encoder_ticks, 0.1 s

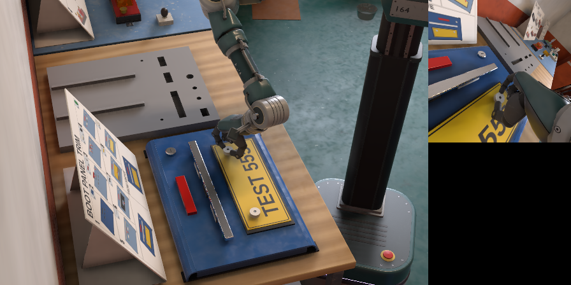R joints 59 65 -93 103 57 -100 168, 378 -392 50, 3 -5 -100, -53 -85 2, 10, tips 18 29 107, 19 64 109, 7 45 63, -10 43 56, -22 42 51. Torso joints 760. Base. Camera 1623 -111 1271, -71 -18 -68, -26 97 1
2719,2786,985,3221,2697,909,3964,10,18,29,107,19,64,109,7,45,63,-10,43,56,-22,42,51,760,0,0,2048

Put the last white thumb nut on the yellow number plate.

2719,2789,982,3228,2684,915,3954,12,18,27,107,18,66,109,7,45,63,-10,43,56,-21,42,51,760,0,0,2048
